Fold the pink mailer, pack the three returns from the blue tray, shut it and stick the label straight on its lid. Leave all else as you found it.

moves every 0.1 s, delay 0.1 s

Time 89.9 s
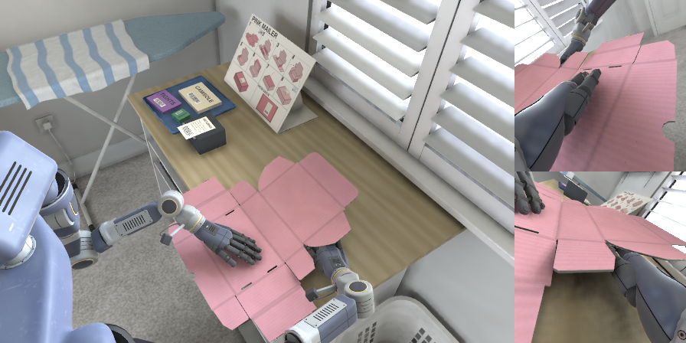C546 R539759408482591537485460591030t554604575i527643596m505654602r482644597l460623585e499713315 L474762410529593477411535529031t556396574i527357597m505345600r483352594l461376583e369748410

R489485501499493497500t501500499 L498514498l499502501
R485483500498491496500t502500498i500499501 Lm499503503r500504505l499504504
R481484498498492496500i500500501 Ll498502501
R478487497497494495500t504500498 Lm499503503r499505506l499504503
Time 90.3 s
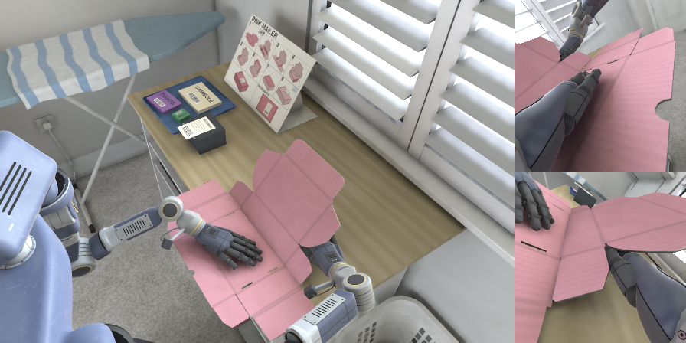C546 R534753407483593534474463589029t551605575i527643597m505654602r482644597l460623585e500712312 L475763410531592477411536528030t556396574i527357596m505345600r483353595l461376584e368749408

R478491496497495493500t504500498 L496509498m499503503l498502500
R478494494497495494500t506499499 Lm499504504l499505503
R478497490496497495500t507498499e500502481 Lr499505506l498501499
R484499491
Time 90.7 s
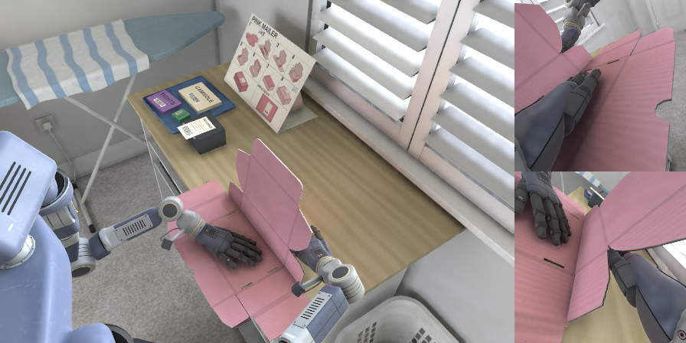C546 R526751404489595528466470589028t552606574i527643597m505654602r482644597l460623585e500713305 L475763410531592477411536529030t556396574i527356596m505345600r482353595l460376583e368749408

Rt506498500 Ll498503501
Rt506497500 Lm498503503l498502501
Lm498503504
R497501499499499499500t510496500 Lr499507508l499501502
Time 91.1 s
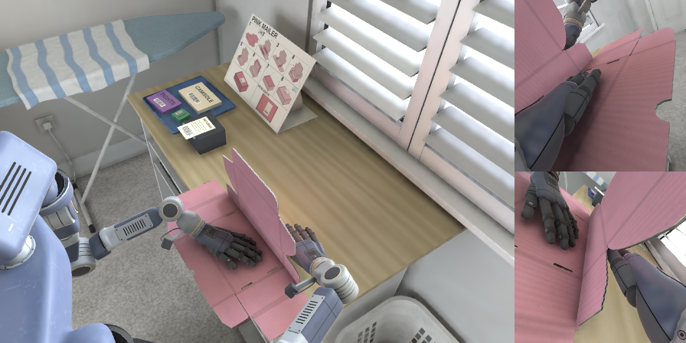C546 R524750403489596527466471589029t554605573i527643597m505654602r482644597l460623585e500714303 L475763410530592477411536529031t556396574i527356596m505345599r482352594l459376581e368749408

R492502494498499499500t510495501 Li500501501l499502503
R485504489497499498500t504498501 Lm498505506r499508509l500502503
R483507487497499498500t505497501 Lm498506507r499509509l500502503
R484509489498499498500 Li500501502m498506507r500509510l500502504
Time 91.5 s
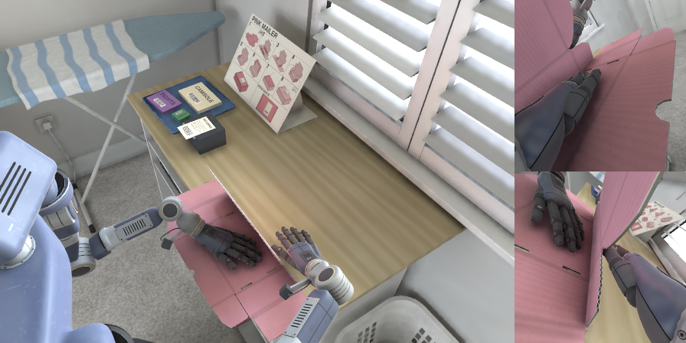C546 R520751400490597524466474590029t555605574i527643597m505654602r482644597l460623585e499715299 L475763410531592477412537529030t556396574i527357597m504345600r482353595l459376582e368749408

R487511492 Li500500501m499506508r500510511
R490511494499499499500 Lr500511511
R493508496t505498501 Lm498506507l500503503
Li500499499l500503503
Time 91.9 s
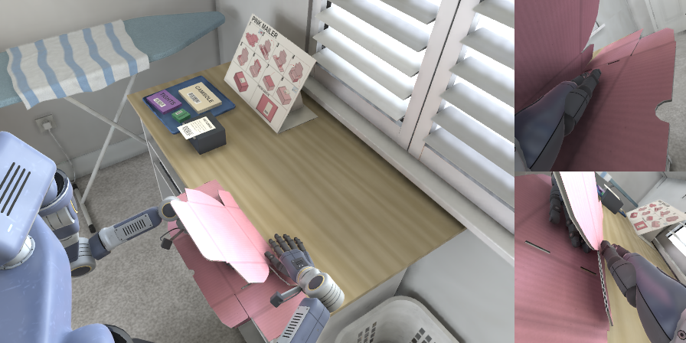C546 R516755397490597523466475591028t553606573i527643597m505654602r482644597l460623585e496718296 L475763410531592477412537529030t556396574i527357597m505346602r483354596l459377584e368749408

R501499503 Li500500499r499511510
R509492508500498498500t508495503e508489509 Lm498506506r499510510l501503503
R515489511501499498500t506496503 Lm498505505r499511511l501503504
R519491513501500499500t505496501 Lr500510510
